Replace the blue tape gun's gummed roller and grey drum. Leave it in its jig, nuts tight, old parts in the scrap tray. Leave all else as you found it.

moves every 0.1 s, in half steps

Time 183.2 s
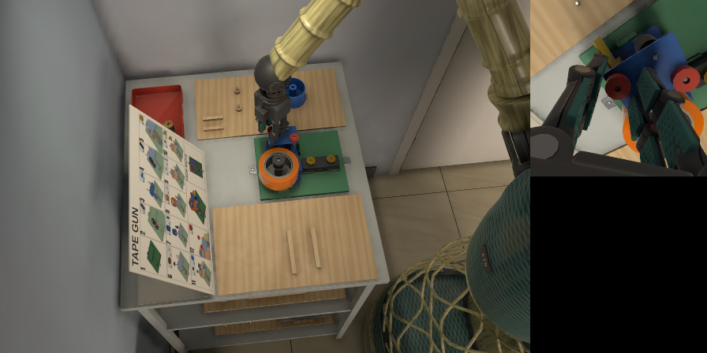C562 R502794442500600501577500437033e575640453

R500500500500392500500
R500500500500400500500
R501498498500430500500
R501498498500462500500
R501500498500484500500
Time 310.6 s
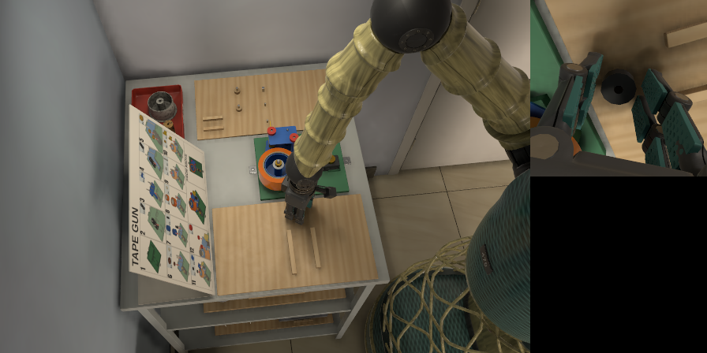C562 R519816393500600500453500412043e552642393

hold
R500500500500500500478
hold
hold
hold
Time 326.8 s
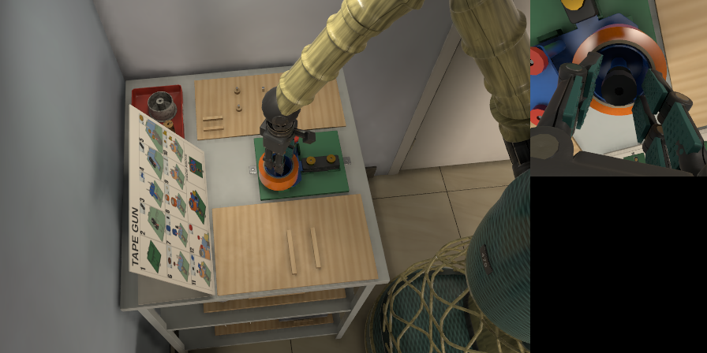C562 R506793419500600500457500410044e567630413

R500500500502396501500
R500498500502394501500e515510581
R501498498500394500500
R500500500500392500500
R502500501500392500500
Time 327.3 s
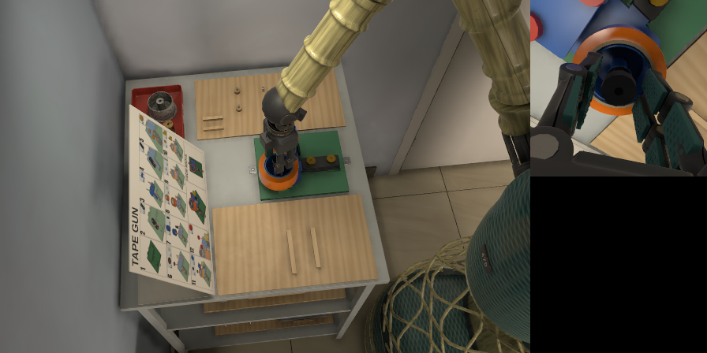C562 R506793419500600500555500417044e571634435

R501500498500396500500
R501498498502394501500
R500498500502392501500
R500500500500398500500
R500500500500430500500
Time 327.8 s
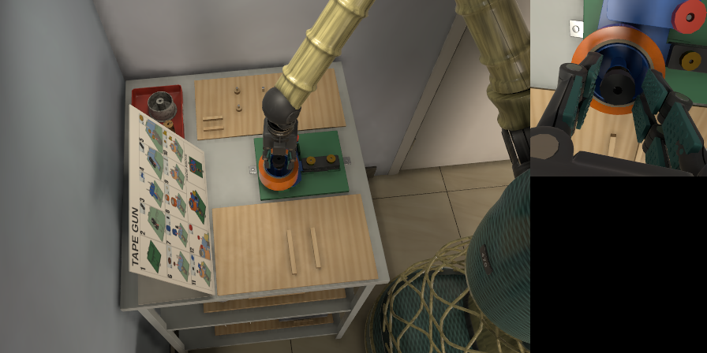C562 R506792419500600500600500498044e575643458

R500500500500464500500
R501500498500484500500
hold
hold
R501500498500502500478
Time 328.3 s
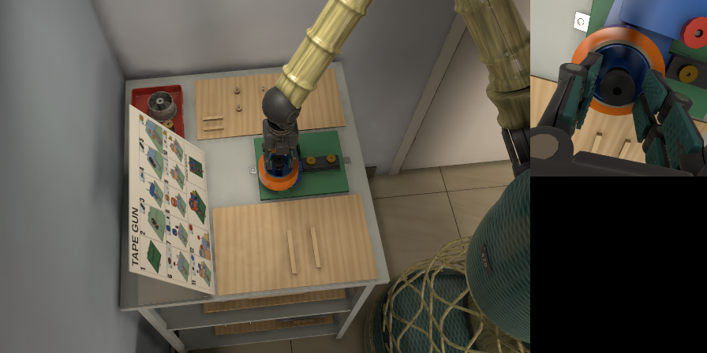C562 R506793419500600500600500509044e575645461

hold
R501498498
hold
R502498501500508500500
R502498501500546500500e495484471
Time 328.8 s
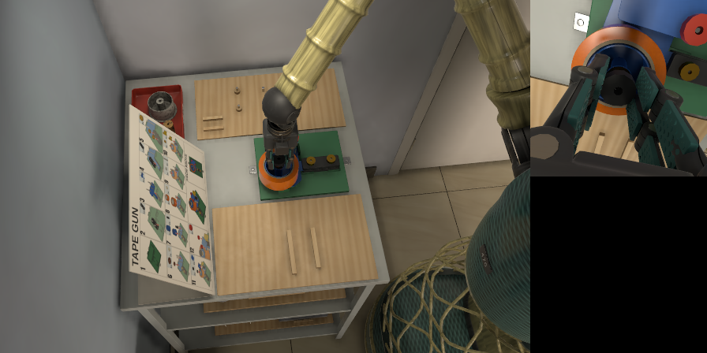C562 R506793419500600500600500502030e575645461

R503500499500586500500
R501500498500604500500
R502500501500610500500
R502500501500610500500
R500500500499608497500
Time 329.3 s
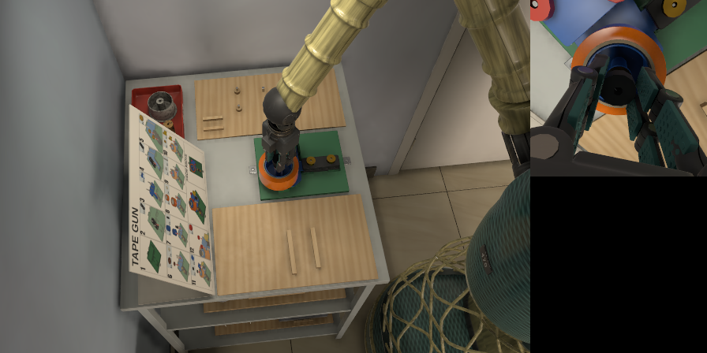C562 R506793419499600500557500418030e572635440

R500500500499608497500
R500500500498608499500
R500500500498608499500e487488426
R500500500499606497500
R500500500498608499500
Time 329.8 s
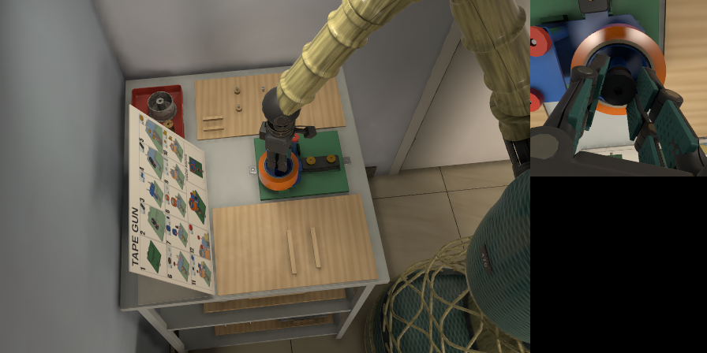C562 R506793419500600500459500409030e568631417

R500500500500608500500
R501502503500606500500e487500432
R501502503500606500500
R501502503500606500500
R501502503500608500500
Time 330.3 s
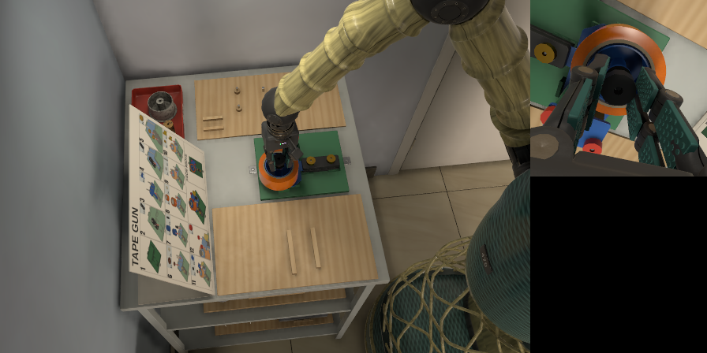C562 R506793418500600500401500488030e564631397

R503502503500608500500
R503502503500606500500
R503502503500608500500
R503502503503602499500
R503502503503572499500
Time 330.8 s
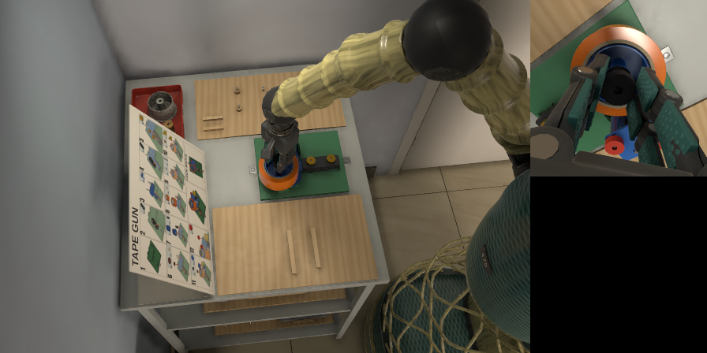C562 R506793418499600500434500575030e560636376

R503502503503538499513
R504502501501514498500
hold
hold
R501500498502492501500
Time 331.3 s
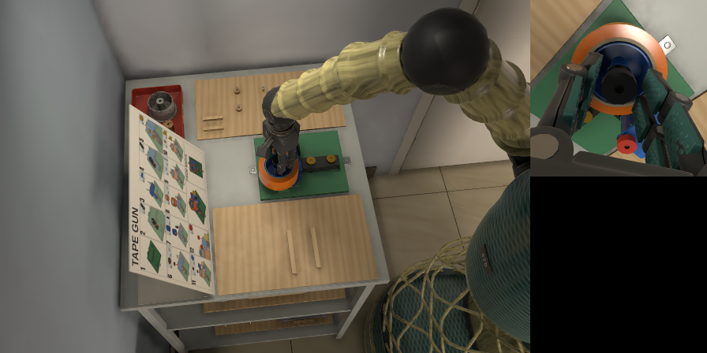C562 R506793419500600500442500581043e559638371

R500500500502454501500
R500500500500414500500
R501498503500396500500e514474589
R501498503500394500500
R499498497500392500500
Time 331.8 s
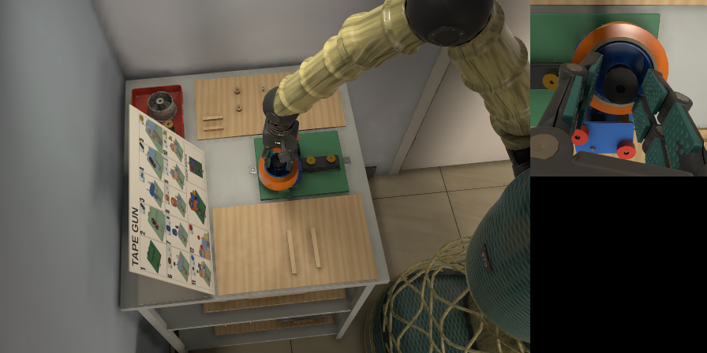C562 R506793419500600500401500510043e562632388

R499498497502394501500
R500500500502394501500
R500500500501394498500
R501498498500394500500
R501498498500394500500e515500581
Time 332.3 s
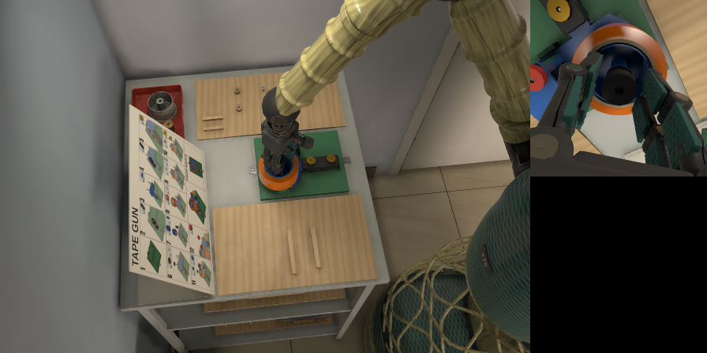C562 R506793419500600500439500420043e566630408

R502500501500394500500
R500500500502394501500
R500498500502394501500
R501498498500392500500
R501500498500392500500
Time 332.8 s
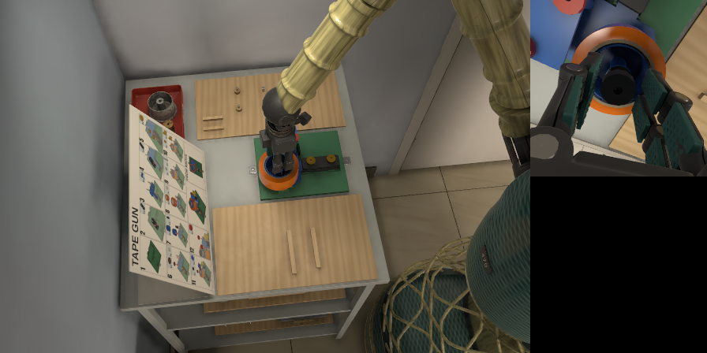C562 R506793419500600500537500407043e570633430

R500500500500394500500e512526589
R500500500502396501500
R500500500502394501500
R501498498500394500500
R500498500500398500500e514544589
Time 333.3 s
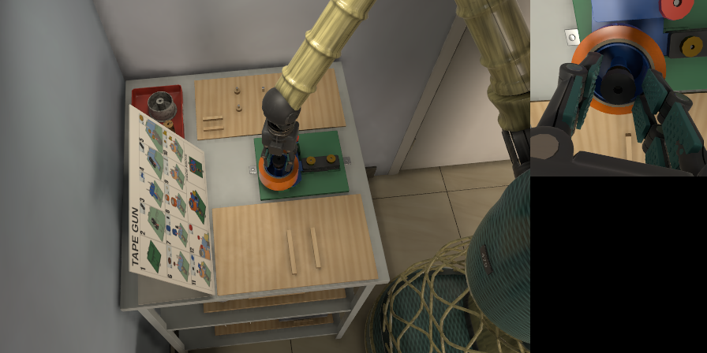C562 R506792419500600500598500482043e574641453

R499500502500428500500
R501500498500462500500
R501500496502486501500
hold
R501498498500500500500
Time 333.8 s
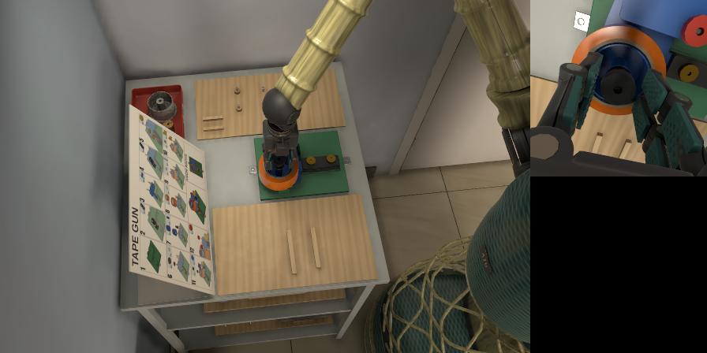C562 R506793419500600501600500509043e575645461

R500500500498500499478
hold
hold
hold
hold
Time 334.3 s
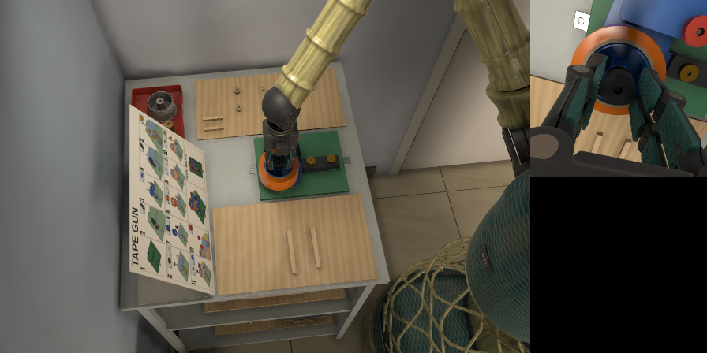C562 R506793419500600500600500509031e575646462

hold
hold
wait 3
R502500501500546500500
R502500501500592500500e490462431
R501500498501608498500
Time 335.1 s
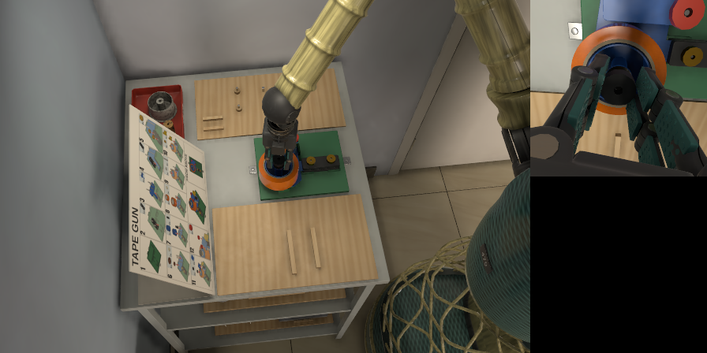C562 R506793419500600499599500486030e574642455

R502500501501608498500
R502500501501610498500
R500500500501608498500
R500500500501608498500
R500502500501608498500
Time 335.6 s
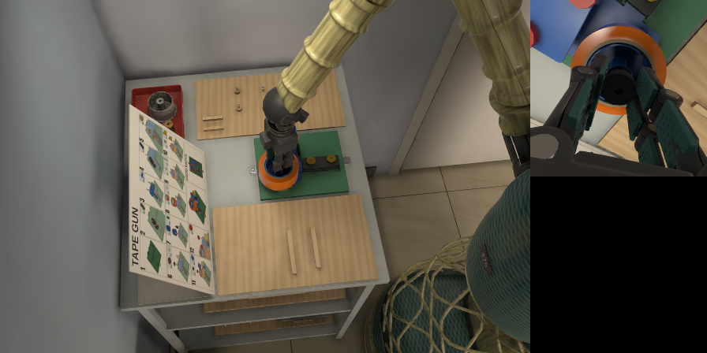C562 R506793419499600500529500404030e570633431

R500502500499606497500
R502502501498608499500e488492430
R502502501498608499500
R502502501498608499500
R502502501500606500500
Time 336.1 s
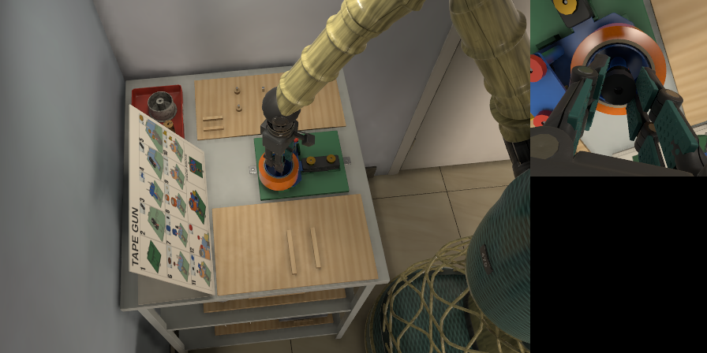C562 R506793419500600500433500426030e566630410

R502502501500606500500
R502502501500608500500
R501502503500608500500
R502502501500608500500e486514428
R502502501500608500500
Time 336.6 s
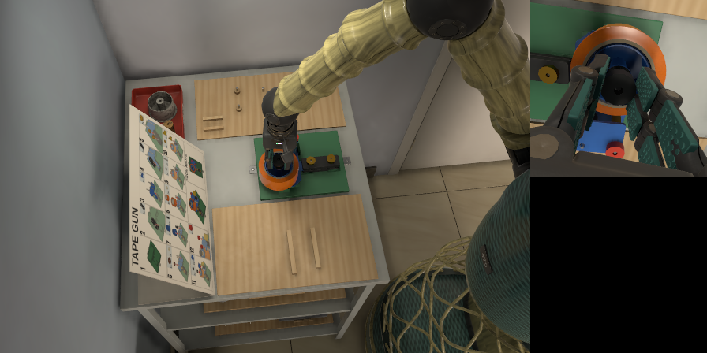C562 R506793418500600500402500518030e563632389

R503502503500608500500
R504504501500602500500
R502504501501572498500
R504502501501538498513
R504502501501516498500
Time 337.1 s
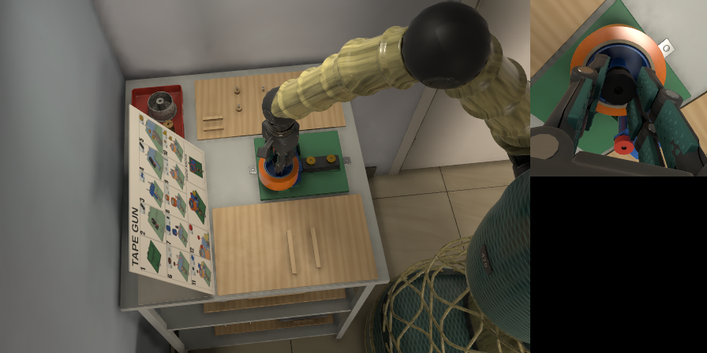C562 R506793419499600500441500581031e560637373

hold
hold
R501500498500490500500
R500500500500454500500
R500500500500414500500
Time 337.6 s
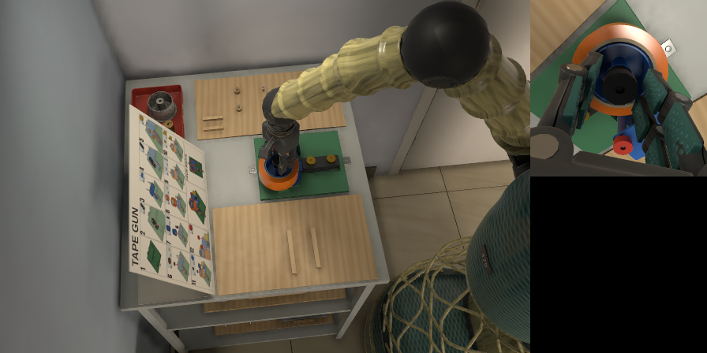C562 R506793419500600500431500573043e560636375

R500500500500396500500
R500498500500392500500
R498498499502394501500
R501498498502394501500
R503500499500394500500
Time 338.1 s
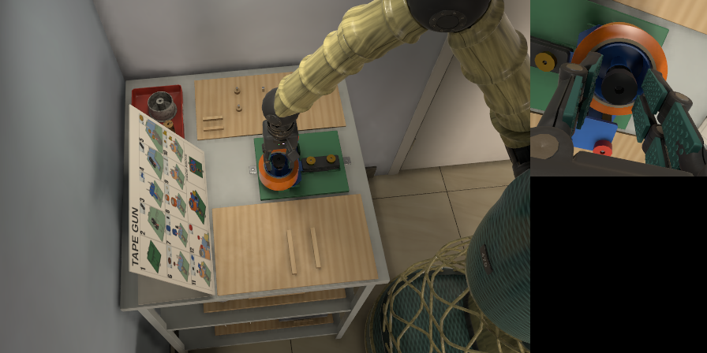C562 R506793419500600501402500480043e564631396

R500500500500392500500
R500498500500394500500
R500498500500394500500
R500500500500394500500e513506580
R500500500502394501500
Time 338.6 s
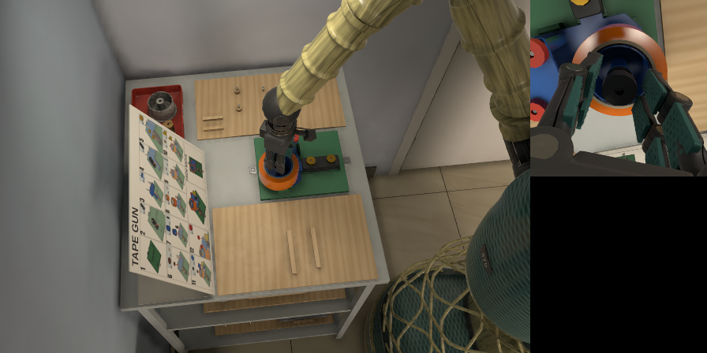C562 R506793419500600500467500406043e567631418

R500498500502394501500
R501498498500394500500e514514585
R501500498500394500500
R500500500502392501500e512526589
R500500500502394501500
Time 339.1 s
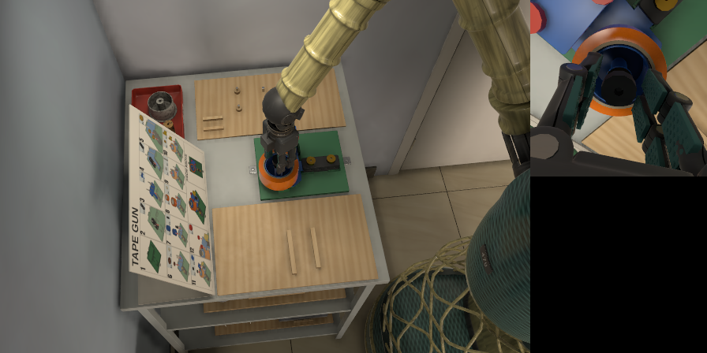C562 R506793419500600500563500422043e571635440

R501500498500394500500
R501500498500394500500
R500500500502398501500
R500500500502428501500
R501498498500464500500
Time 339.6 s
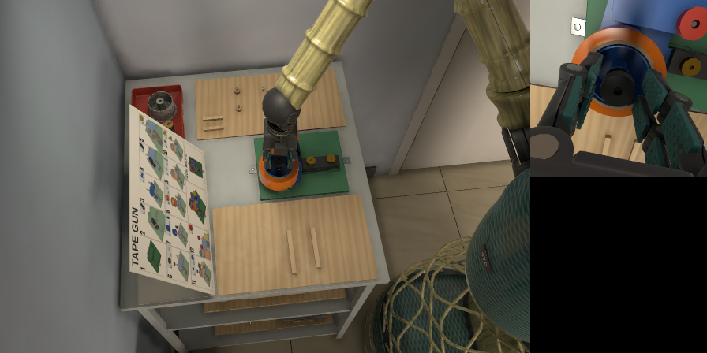C562 R506793419499600500600501502043e574645460

R501498498500486500500
R501498498500496500500
hold
R500500500500500500478
hold
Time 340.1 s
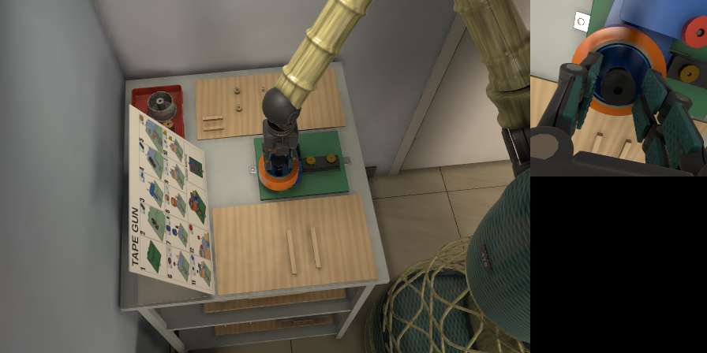C562 R506793419500600500600500509043e575645462

hold
hold
R503500499500508500500
R503500499500546500500e495484471
R503500499498586499500
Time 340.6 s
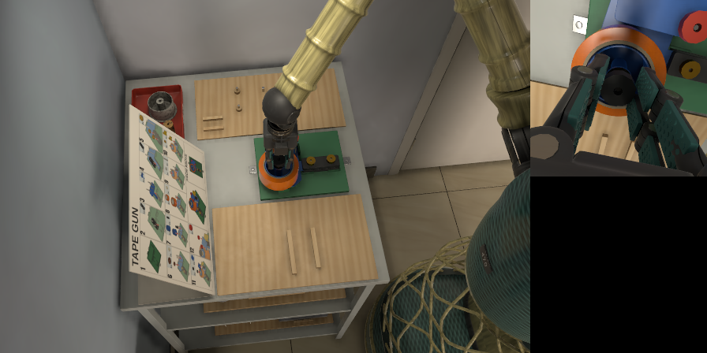C562 R506793419499600500600501495031e574644459

R501500498498606499500
R501500498501608498500
R501500498501608498500
R500500500501606498500
R500502500501606498500
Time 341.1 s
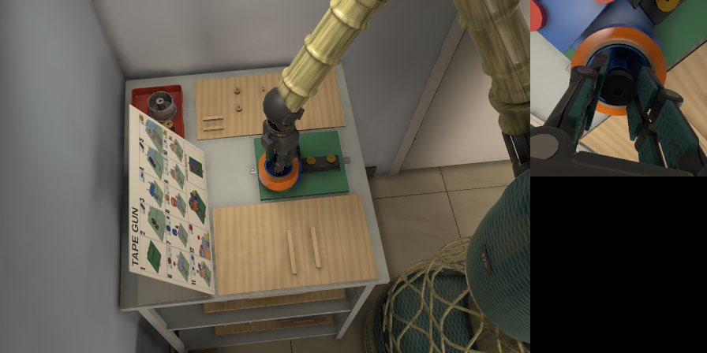C562 R506793419499600500548500412031e571634436

R500502500499608497500
R500502500498608499500
R500502500500608500500
R500502500500608500500e486496428
R499502502498606499500
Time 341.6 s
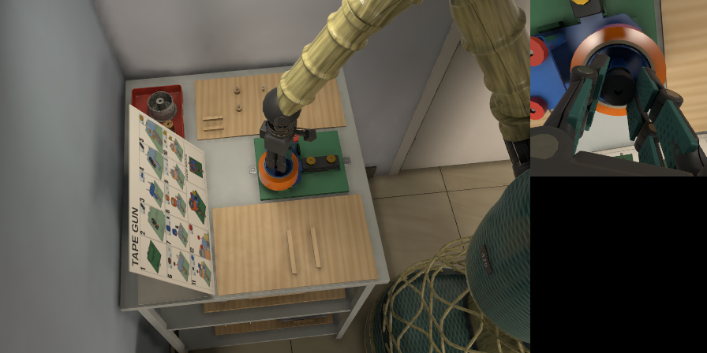C562 R506793418500600500450500413030e567631414

R501502503498608499500
R501502503500608500500
R501502503500606500500
R503502503500608500500
R503502503501608498500
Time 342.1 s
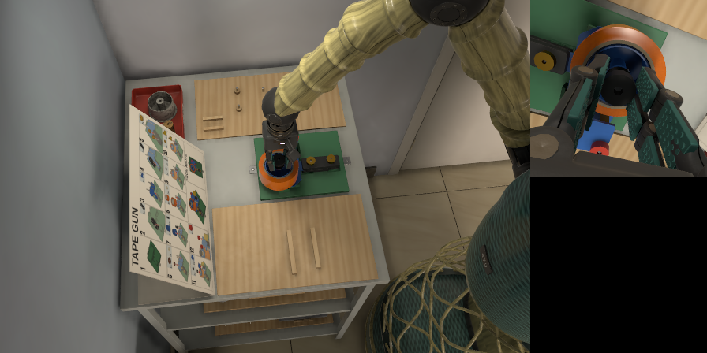C562 R506793418500600499400500497030e563631395

R503504503501608498500
R503504503503608499500
R503504503501602498500
R503504503501570498500
R503504503501538498513
